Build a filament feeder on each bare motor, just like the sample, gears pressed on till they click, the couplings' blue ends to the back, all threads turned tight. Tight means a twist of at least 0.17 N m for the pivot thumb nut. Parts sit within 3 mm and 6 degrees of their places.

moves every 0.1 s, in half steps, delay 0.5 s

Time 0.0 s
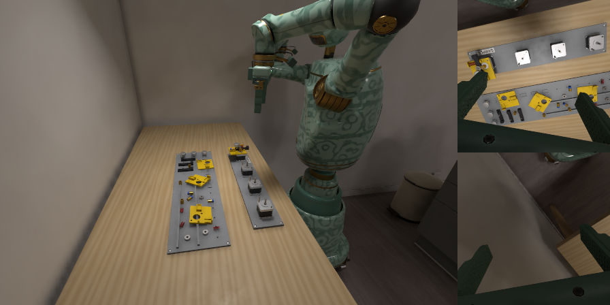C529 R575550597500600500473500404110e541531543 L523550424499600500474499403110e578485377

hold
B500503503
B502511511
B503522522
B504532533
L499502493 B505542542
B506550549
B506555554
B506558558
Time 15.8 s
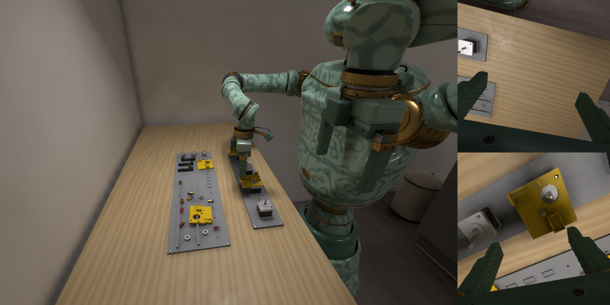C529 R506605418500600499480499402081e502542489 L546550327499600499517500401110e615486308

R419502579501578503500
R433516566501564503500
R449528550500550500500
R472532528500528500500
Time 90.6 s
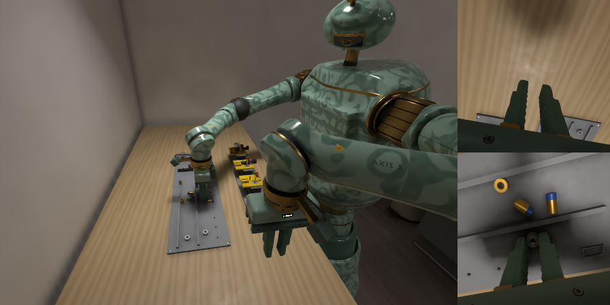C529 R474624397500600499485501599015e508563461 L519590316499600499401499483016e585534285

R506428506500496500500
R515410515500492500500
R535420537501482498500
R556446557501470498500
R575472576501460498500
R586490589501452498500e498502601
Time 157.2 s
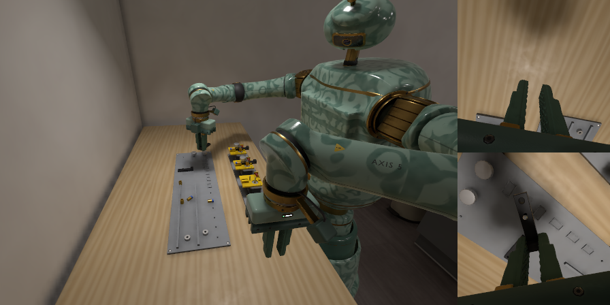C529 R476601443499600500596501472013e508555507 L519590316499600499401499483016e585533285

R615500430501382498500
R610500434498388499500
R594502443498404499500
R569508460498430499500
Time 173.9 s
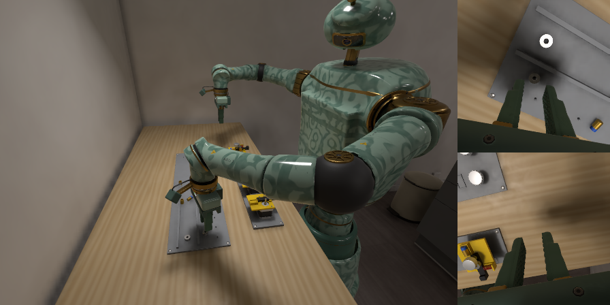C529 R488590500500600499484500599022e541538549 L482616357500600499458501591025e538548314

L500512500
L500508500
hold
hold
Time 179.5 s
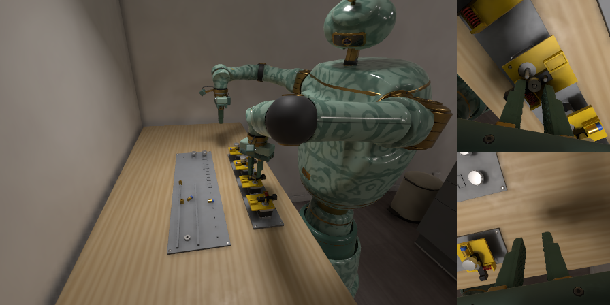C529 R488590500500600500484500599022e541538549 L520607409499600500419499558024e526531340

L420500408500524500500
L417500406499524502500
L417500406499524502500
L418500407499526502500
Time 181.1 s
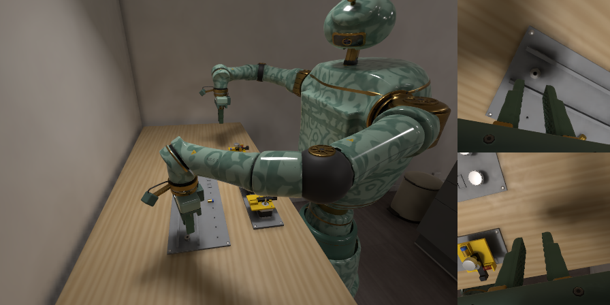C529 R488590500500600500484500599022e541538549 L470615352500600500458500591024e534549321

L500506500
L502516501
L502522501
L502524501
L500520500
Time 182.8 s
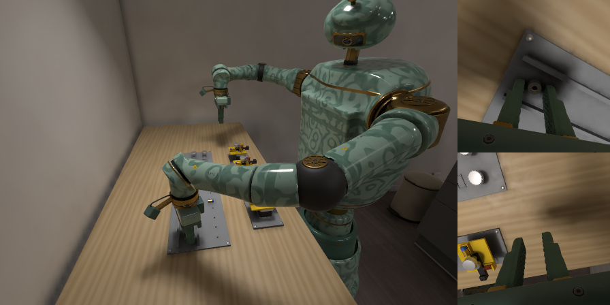C529 R488590500500600500484500599022e541538549 L470623352500600499458500591015e534554322

hold
L500480500e497482496
L502458501
L504428502
L511412506500498500500
L529422513500492500500
L552446525500486500500
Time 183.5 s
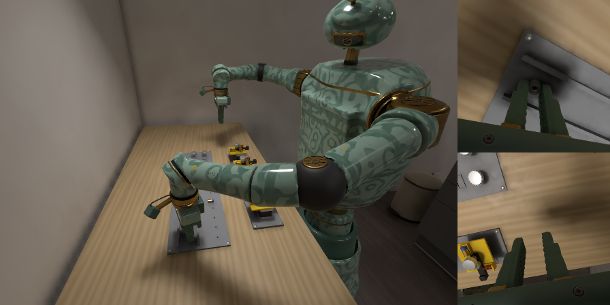C529 R488590500500600500484500599022e541538549 L470623352500600499459500591015e534553322

L577474539501480498500
L595490548501474498500
L605500554501472498500e524474472
L607500555501472498500
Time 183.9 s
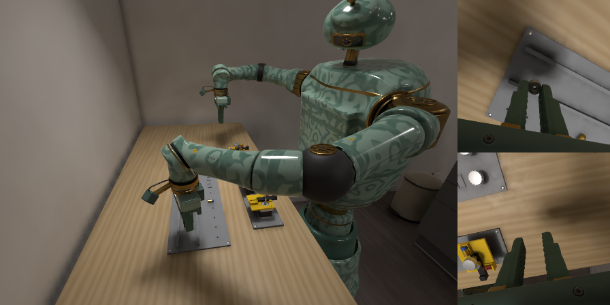C529 R488590500500600500484500599022e541538549 L471608353499600499457500590015e535544318

L610500554501470498500
L610502554499470497500
L607502555501472498500
L602500552501474498500
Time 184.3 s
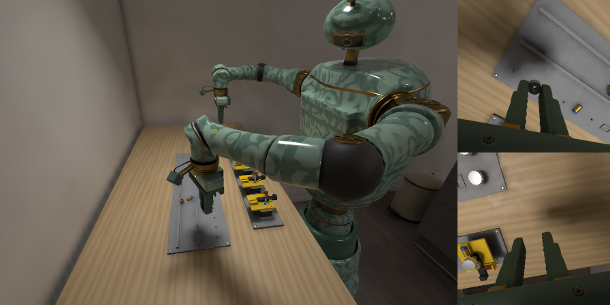C529 R488590500500600499484500599022e541538549 L487603361498600499444499583015e541538311

L584500542501478498500
L564500532501482498500
L539504521
L516506508501496498500
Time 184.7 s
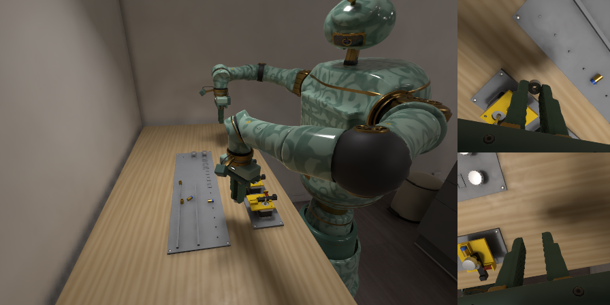C529 R488590500500600500484500599022e541538549 L509603372498600499428499570015e542534310

L505506503
hold
hold
hold
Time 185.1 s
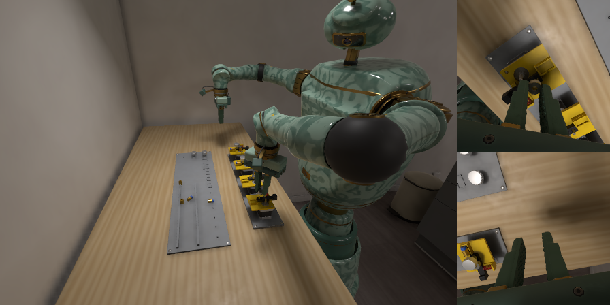C529 R488590500500600500484500599022e541538549 L525603380498600500419499558015e541531312

L500506500
L500514500
L502516501
L502514501
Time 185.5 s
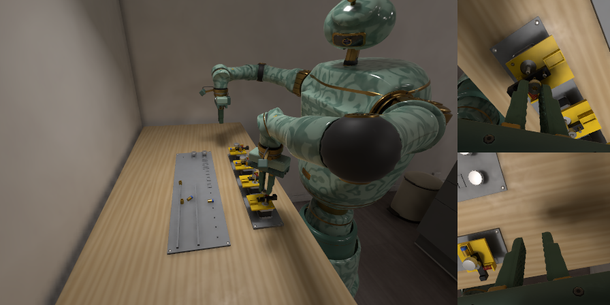C529 R488590500500600500484500599022e541538549 L526604381499600500418499558015e540532312

L500512500
L500510500
L500508500
L500506500
L502504501
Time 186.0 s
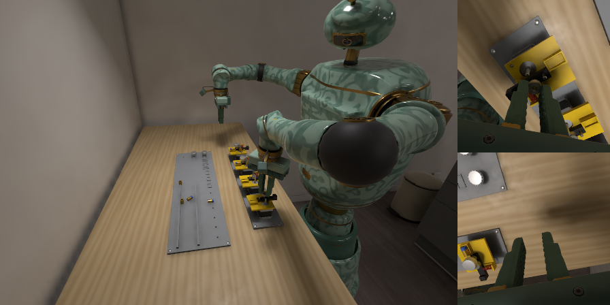C529 R488590500500600500484500599022e541538549 L526607381499600500418499558015e540534312

hold
hold
hold
L501498498500500500510
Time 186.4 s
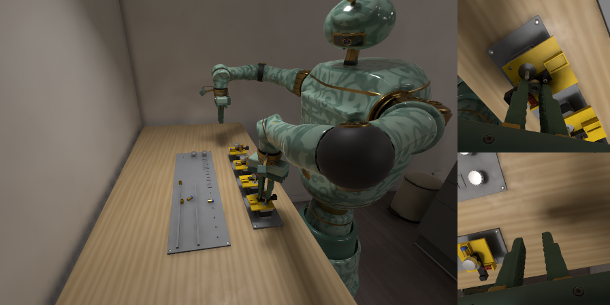C529 R488590500500600500484500599022e541538549 L525609381499600500418499558015e540536313

L501498498500500500507
hold
hold
L500500500
hold
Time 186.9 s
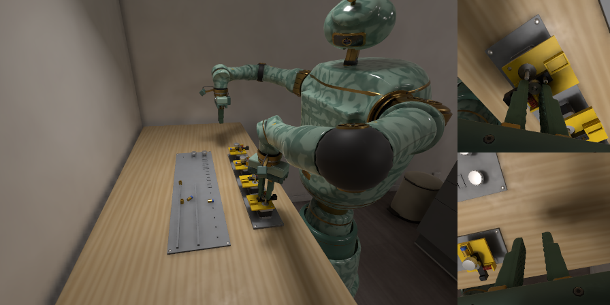C529 R488590500500600500484500599022e541538549 L526610381499600500418499558015e540536313

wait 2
L500484500
L495472502
L476474503500496500500
L453486507500494500500
L418494509500490500500
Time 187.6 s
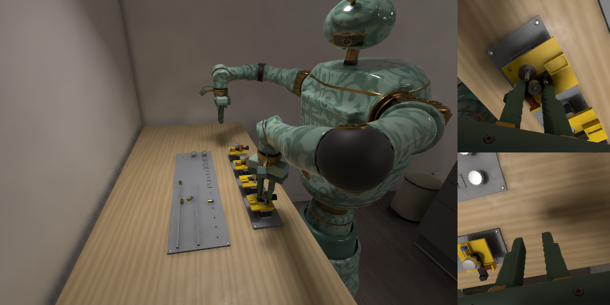C529 R488590500500600500484500599022e541538549 L525610381499600500418499558022e540536312

L391498512500488500500
L375500513500486500500
L368500514499486502500
L365498514501486503500
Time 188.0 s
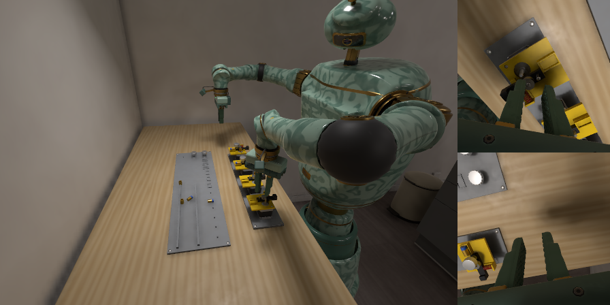C529 R489590500500600500484500599022e541538549 L521605381499600500417499556022e539533314

L367498515501486503500
L367504515499484502500
L371512513499484502500
L394530512501488503500
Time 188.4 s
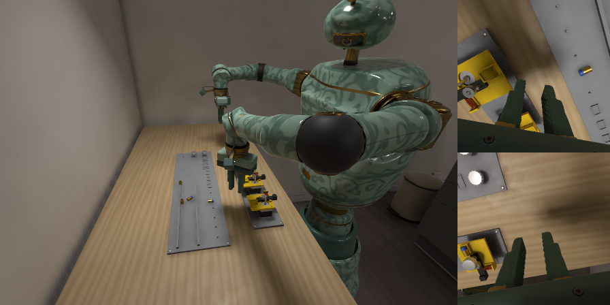C529 R488590500500600500484500599022e541538549 L496605384500600499412500548022e532535324

L423548509501492503500
L455550503
L481538501498498504500
L496520500
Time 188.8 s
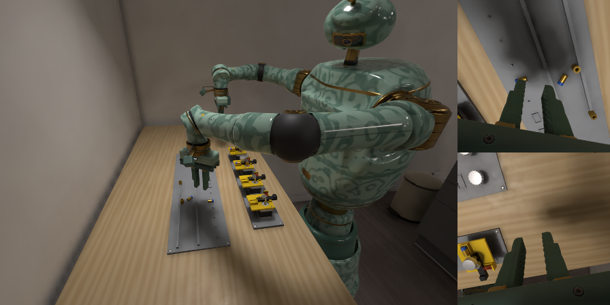C529 R488590500500600500484500599022e541538549 L469606387500600499408501538022e524540342

hold
hold
hold
L500506500
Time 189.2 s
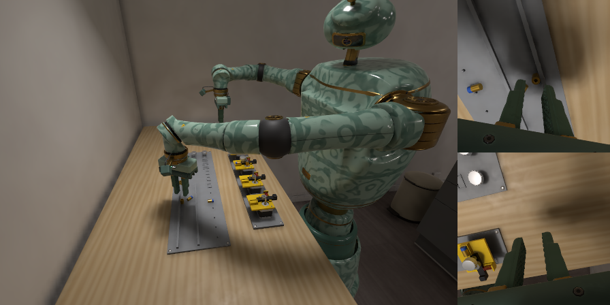C529 R488590500500600500484500599022e541538549 L458614388500600500406500535022e523549357

L500514500
L500518500
L500518500
L500518500
L502516501
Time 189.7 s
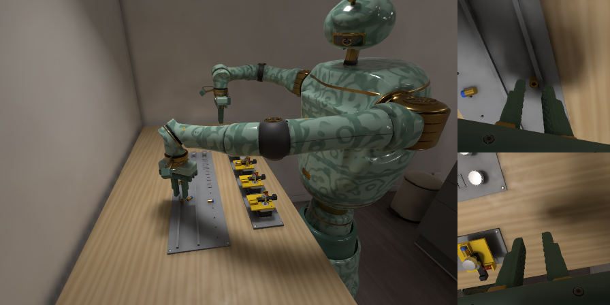C529 R488590500500600500484500599022e541538549 L458615388499600499406500535022e523549357

L502510501
L501506498
hold
hold
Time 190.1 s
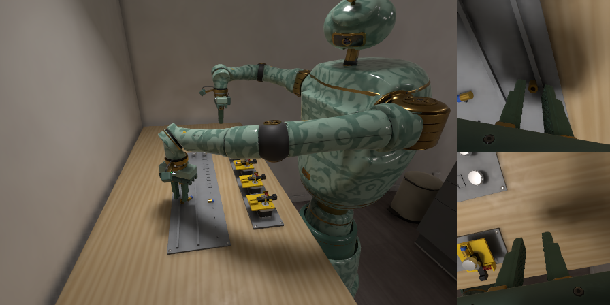C529 R488590500500600500484500599022e541538549 L458619388499600499406500535022e523552359

L500498500500500500478
hold
hold
hold
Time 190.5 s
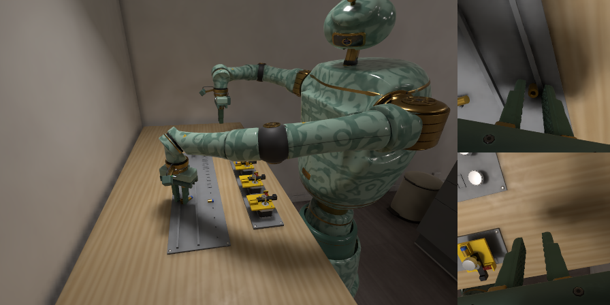C529 R488590500500600500484500599022e541538549 L458622388499600499406500535022e523553359

hold
hold
L502480501
L502460501
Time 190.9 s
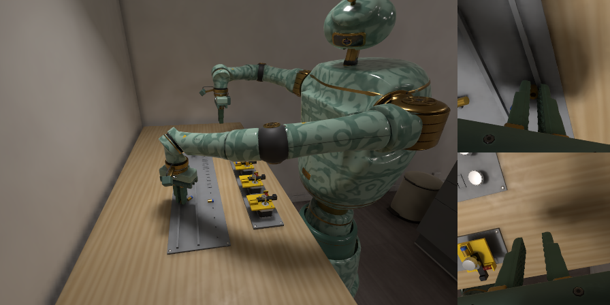C529 R488590500500600500484500599022e541538549 L458622388499600499406500535010e523553360

L504428497e496452473
L513414498500498500500e500440462
L536422492500492500500
L563448488501486498500
L594476482501480498500
L616492478501474498500
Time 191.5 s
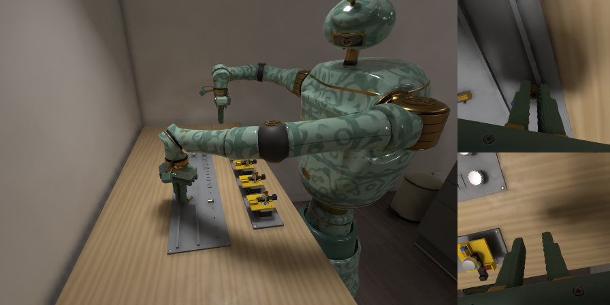C529 R488590500500600500484500599022e541538549 L458616388499600499406499535010e523548357

L631500475501472498500e541460402
L634500474502470496500
L633500476500470496500
L631500475500472496500
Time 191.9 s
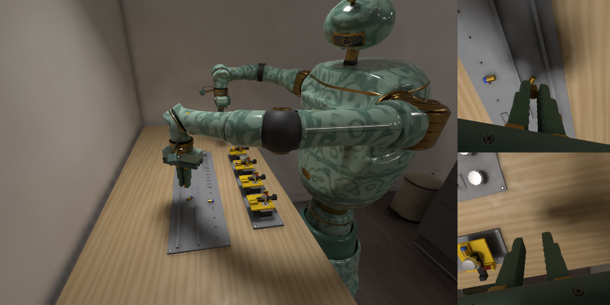C529 R488590500500600499484501599022e541538549 L466603387498600499404498528010e525538340

L629500476499472497500
L623500477501472498500
L605500481501478498500
L578502485499484497500
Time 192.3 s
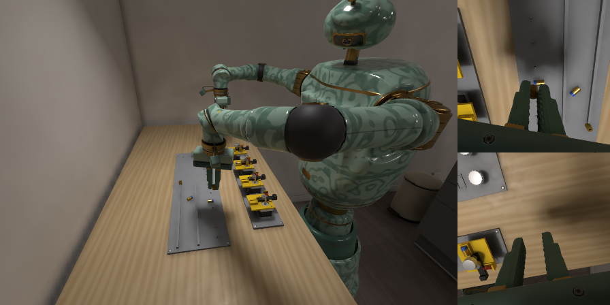C529 R489590500500600499484501599022e541538549 L492602382497600500400497508010e534530322

L545504492499490497500
L520508497
hold
L503502499
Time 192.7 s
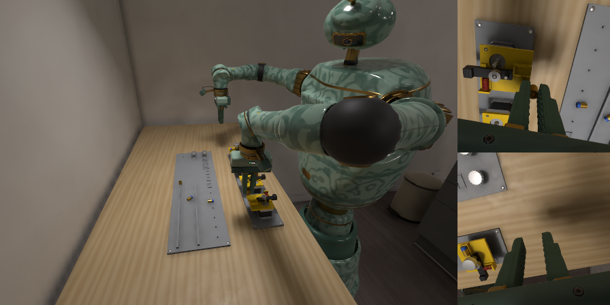C529 R489590500500600499484501599022e541538549 L518603377497600500401497489010e543526311

hold
hold
L502502501
L502506501
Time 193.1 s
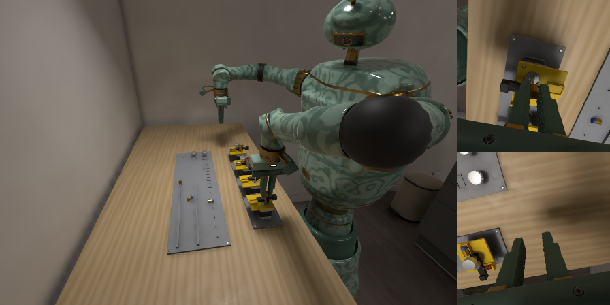C529 R488590500500600499484500599022e541538549 L526604375498600500401498483010e544526309

L502510501
L500512500
L500514500
L500516500
L501516498
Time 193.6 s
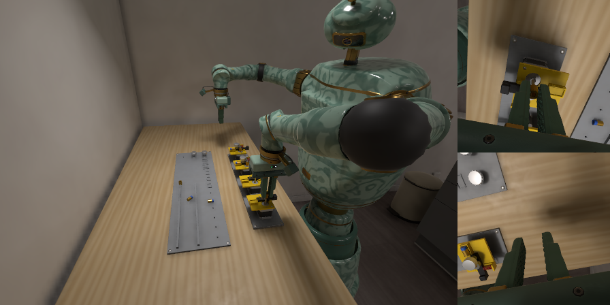C529 R488590500500600500484500599022e541538549 L526605375499600500401498483010e544526309

L501516498
L502516501
L502516501
L500516500
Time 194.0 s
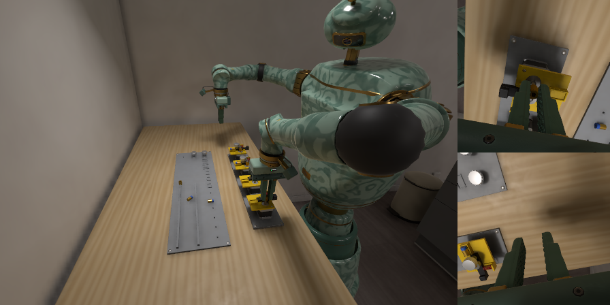C529 R488590500500600500484500599022e541538549 L526608375499600500401498483010e543528310

L500520500
L501518498
hold
hold
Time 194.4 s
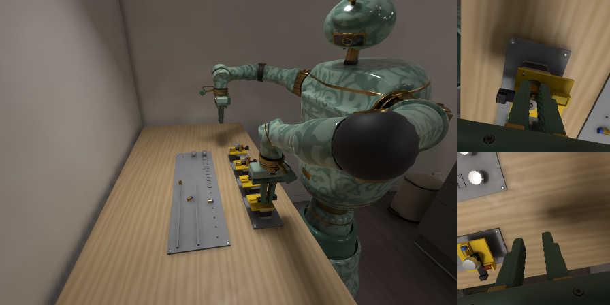C529 R489590500500600500484500599022e541538549 L526610375498600500401498483010e543530310

L502508501
L502502501500500500500
L502498501
L502494501
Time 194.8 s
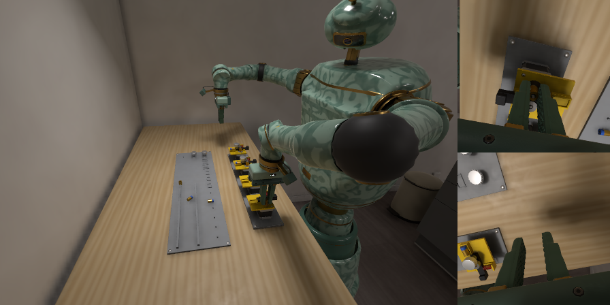C529 R489590500500600499484500599022e541538549 L526611375498600500401499483010e543531310

hold
hold
L502494501500500500510
L502494501500500500508
hold
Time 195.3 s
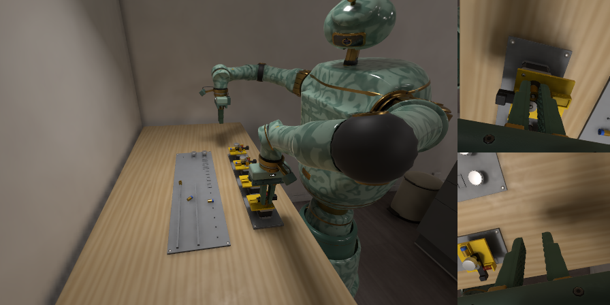C529 R488590500500600500484500599022e541538549 L526611375499600500401499483010e543530310

hold
hold
hold
hold
R496498486 L501480498
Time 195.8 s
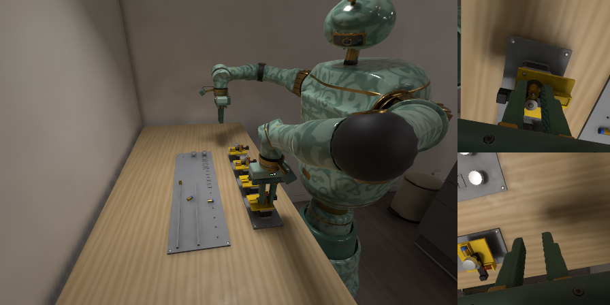C529 R489590500500600500484500599022e541538549 L526610376499600500401499483018e543530310

R487500468 L500458496
R474500438 L498430478
R461500411 L495412454
R454498391 L492422421
R450498381 L488446394
R449498380 L488476378
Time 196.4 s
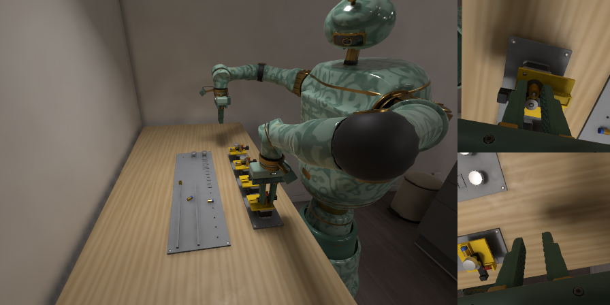C529 R488590498500600499484500599022e538538547 L526607375499600500401499483018e544527309

R447498379 L486492373
R447500379 L485500370
R447502379 L485500370
R446510376499502502500 L486502377
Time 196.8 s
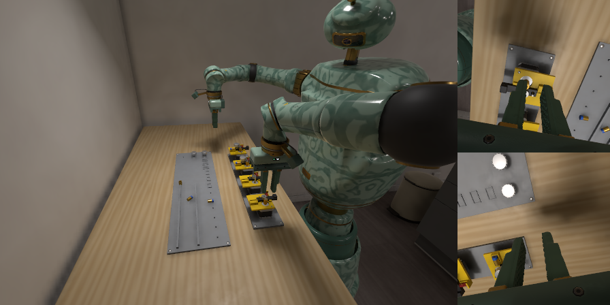C529 R479590479500600500484500599022e522537533 L525592364498600500401498483018e559521298

R447524379 L489502392
R447554379 L491500418
R449578387 L496500448
R459592408 L499500477
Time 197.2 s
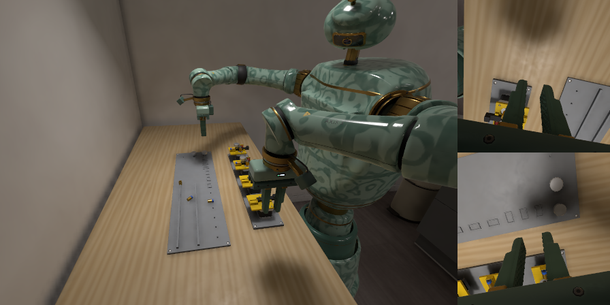C529 R468590454501600500484500599022e507537509 L521590338499600501401499483018e577528288

R469590431 L500500491
R481570463
R491544484 L502500501
R496520500
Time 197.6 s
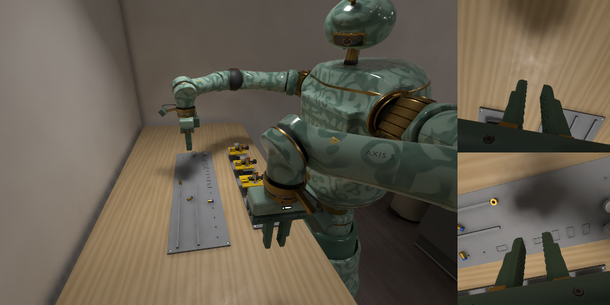C529 R457598429501600500485500599022e502543480 L519590318499600501401499483018e585531285

R499506502
hold
hold
hold
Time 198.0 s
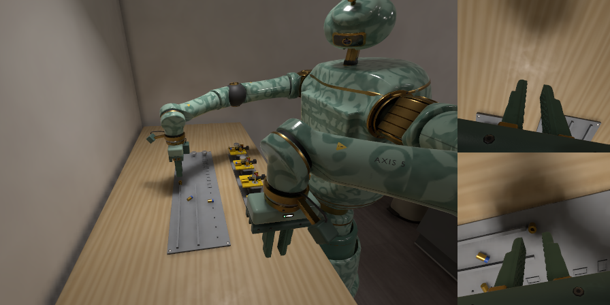C529 R451615417501600500485500599022e505551463 L519590316499600500401499483018e585532285

hold
hold
R499498502
hold
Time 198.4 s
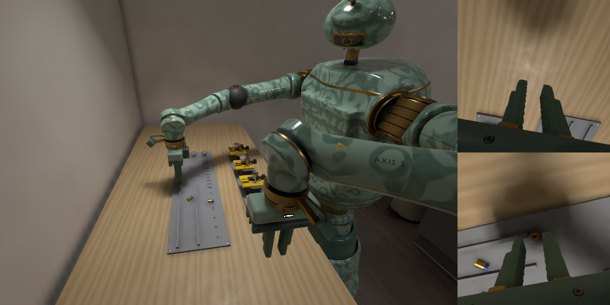C529 R451616417500600500485500599022e505551463 L519590316499600500401499483018e585532285

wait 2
R502506501
R502514501
R502520501
R502520501
R502518501
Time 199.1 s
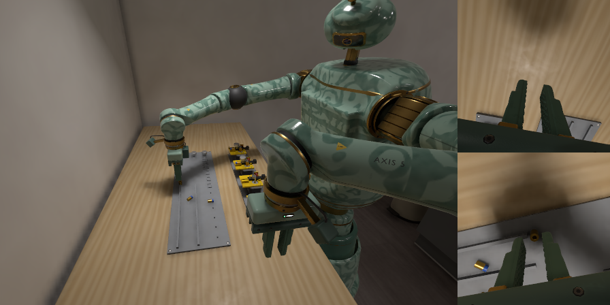C529 R450616417500600500485501599022e505551463 L519590316499600500401499483018e585532285

R500514500
R500510500
R500506500
R502502501
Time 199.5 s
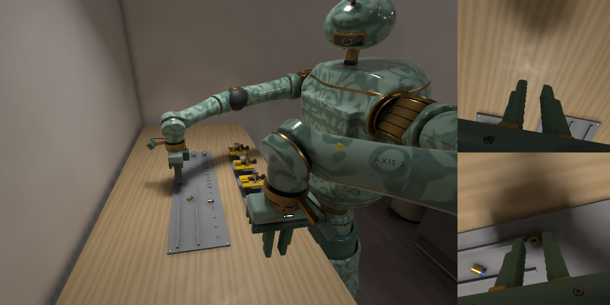C529 R451620417500600500485500599022e505553463 L519590316499600500401499483018e585532285

hold
hold
R500500500500500500478
hold
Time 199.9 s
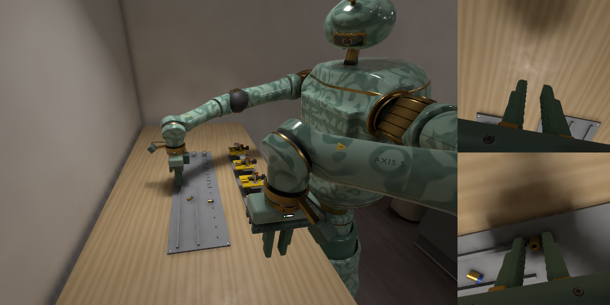C529 R450622417500600500485500599022e506555462 L519590316499600500401499483018e585532285

hold
hold
hold
hold
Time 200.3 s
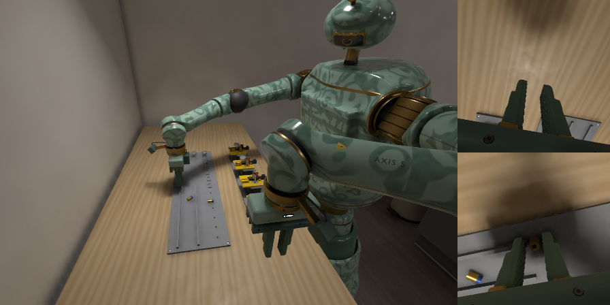C529 R451622417500600499485501599011e506555462 L519590316499600500401499483018e585532285

R502482501
R502460501
R509428500500494500500
R522412498500486500500
R547424493500470500500
R576450489501452498500
R605476486501436498500
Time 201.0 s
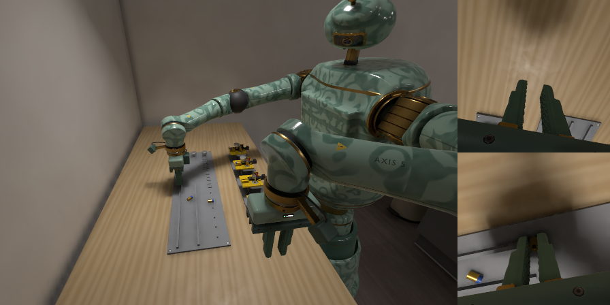C529 R451620417500600500485500599011e505553463 L519590316499600500401499483018e585532285

R620490483499424497500
R628498480499418497500
R629500478501418498500
R631500479501418498500e500498504
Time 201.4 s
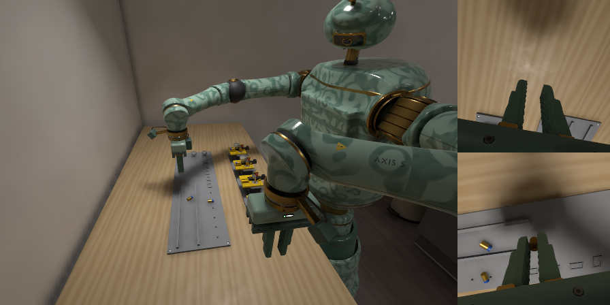C529 R457605416499600500470500595011e502544473 L519590316499600500401499483018e585532285

R631500479501418498500
R628500480499418497500
R621500481501422498500
R602500484501436498500
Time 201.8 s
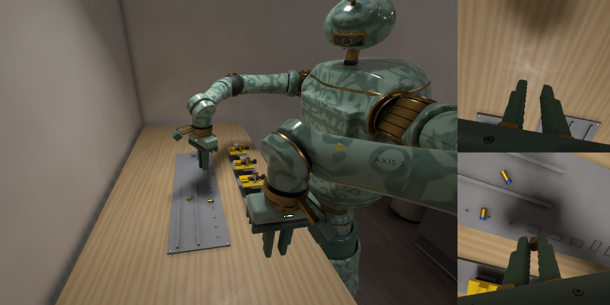C529 R481603411499600499425500566011e502541480 L519590316499600500401499483018e585532285

R577500487501452498500
R545502492499472497500
R520506497499488497500
hold
